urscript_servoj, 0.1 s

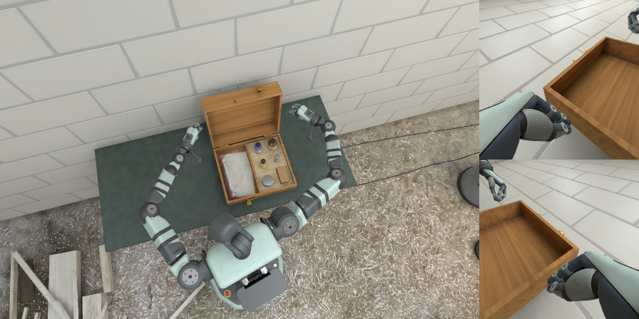R joints 132 85 23 64 -30 -45 -78, 536 -558 1112, 70 28 -66, 58 31 75, 0, tips 12 37 105, 18 44 106, 3 42 105, -10 42 102. L joints 100 13 58 71 -21 6 -73, 672 -108 1125, 50 -58 -64, -37 52 -77, 0, tips 12 -36 105, 18 -43 106, 3 -42 105, -11 -42 102. Torso joints 784. Base. Camera -25 29 2484, 32 -16 -94, -48 -88 -1
servoj([2.2958, 1.4856, 0.4061, 1.1118, -0.5197, -0.7805, -1.3536]) # right
rq_move(255) # right
set_thumb([0.012, 0.037, 0.105]) # right
set_index([0.018, 0.044, 0.106]) # right
set_middle([0.003, 0.042, 0.105]) # right
set_ring([-0.010, 0.042, 0.102]) # right
servoj([1.7470, 0.2316, 1.0052, 1.2319, -0.3621, 0.1132, -1.2755]) # left
rq_move(255) # left
set_thumb([0.012, -0.036, 0.105]) # left
set_index([0.018, -0.043, 0.106]) # left
set_middle([0.003, -0.042, 0.105]) # left
set_ring([-0.011, -0.042, 0.102]) # left
set_torso([0.784])
set_base([0.000, 0.000, 0.0000])

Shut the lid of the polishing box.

servoj([2.0373, 1.4396, 0.5921, 1.0296, -0.6637, -0.7533, -1.2341]) # right
set_thumb([0.012, 0.040, 0.104]) # right
set_index([0.017, 0.041, 0.105]) # right
set_middle([0.004, 0.041, 0.105]) # right
set_ring([-0.010, 0.043, 0.102]) # right
servoj([1.7366, 0.2136, 1.0123, 1.1912, -0.3608, 0.1078, -1.2632]) # left
set_thumb([0.013, -0.038, 0.104]) # left
set_index([0.018, -0.041, 0.105]) # left
set_base([0.000, 0.000, 0.0002])
